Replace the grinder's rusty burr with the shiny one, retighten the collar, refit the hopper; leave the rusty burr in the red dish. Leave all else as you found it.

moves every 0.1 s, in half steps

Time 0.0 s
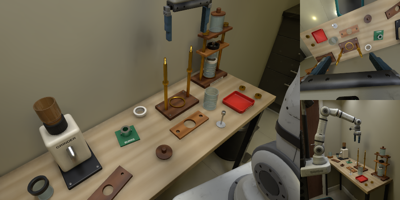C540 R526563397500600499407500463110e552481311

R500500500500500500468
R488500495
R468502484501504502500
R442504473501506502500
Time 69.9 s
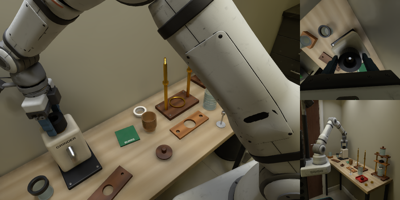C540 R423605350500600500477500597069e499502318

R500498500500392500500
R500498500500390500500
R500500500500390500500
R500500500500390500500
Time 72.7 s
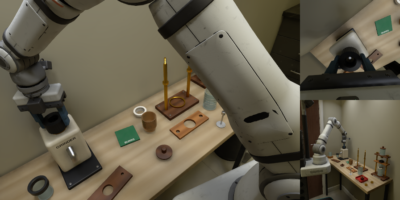C540 R424604350500600500599500511058e499502318

R500500500500500500490
R500500500500500500490
R500500500500508500490
R500500500500546500500
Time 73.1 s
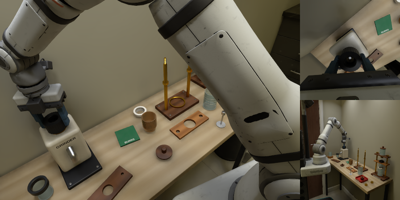C540 R424604350500600500600500504057e499502318

R500500500500586500500
R500500500500606500500
R500500500498608501500
R500500500498608501500
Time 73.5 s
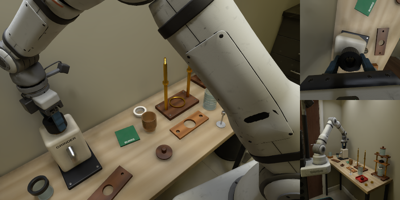C540 R424604350500600500574500433057e499502317

R500500500498610501500
R500500500498610501500
R500500500498610501500
R500500500498610501500
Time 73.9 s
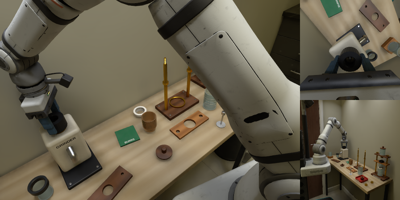C540 R424604350500600500501500400057e499502317

R500500500498610501500
R500500500498608501500
R500500500498608501500
R500500500499610503500
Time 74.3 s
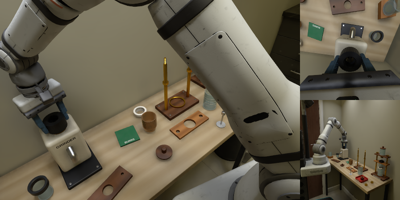C540 R424605350501600500428501430057e499502318

R500500500499610503500
R500500500499610503500
R500500500499610503500
R500500500499608503500
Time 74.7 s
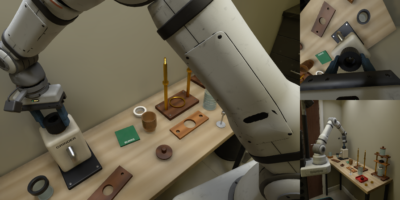C540 R424605350501600500400501506057e498502318

R500500500499608503500
R500500500499610503500
R500500500499610503500
R500500500501610502500
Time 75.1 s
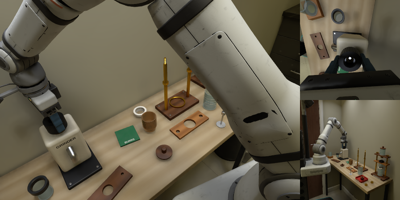C540 R424605350501600500436501577057e499502318

R500500500501608502500
R500500500501608502500
R500500500501602502500
R500500500501564502500
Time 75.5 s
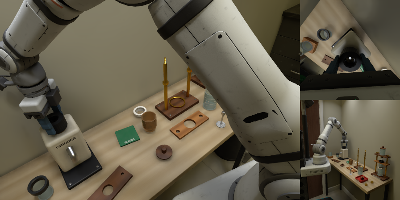C540 R424605350501600499506501600057e499502318

R500500500501524502500
hold
hold
R500500500501498502511
hold
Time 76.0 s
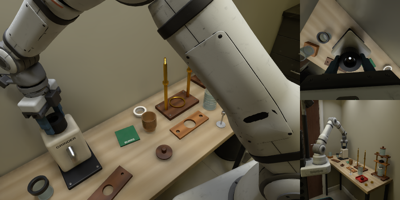C540 R424605350500600499510501599057e499502318

hold
hold
R500500500500492500500
R500500500500456500500
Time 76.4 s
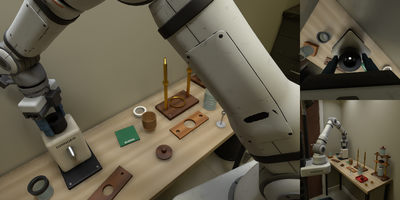C540 R424605350500600500509500600068e499502318

R500500500500414500500
R500498500503394501500
R500498500503392501500
R500500500500392500500
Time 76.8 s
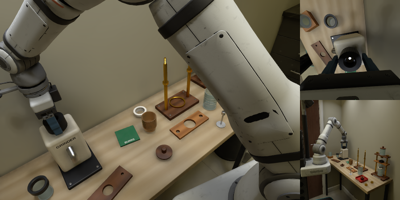C540 R424605350500600500440499580068e499502317

R500500500500390500500
R500500500500390500500
R500498500502390499500
R500500500502392499500
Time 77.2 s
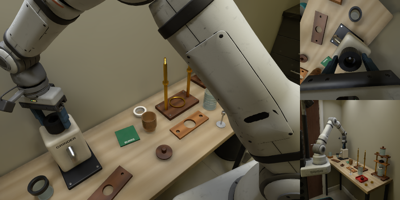C540 R424605350500600500401500511068e499502318

R500500500500392500500
R500500500500390500500
R500500500500390500500
R500500500500392500500
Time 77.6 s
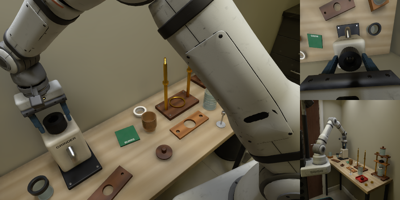C540 R424605350500600500424500435068e499502318

R500500500502392499500
R500498500503390501500
R499498498500390500500
R502500499500392500500
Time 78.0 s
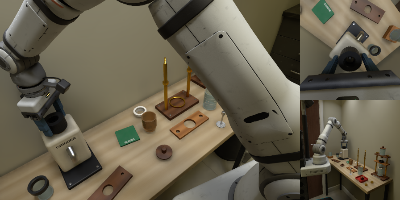C540 R423605350500600500486500401068e499502318

R500500500500392500500
R500500500502390499500
R500500500503390501500
R500500500501390502500
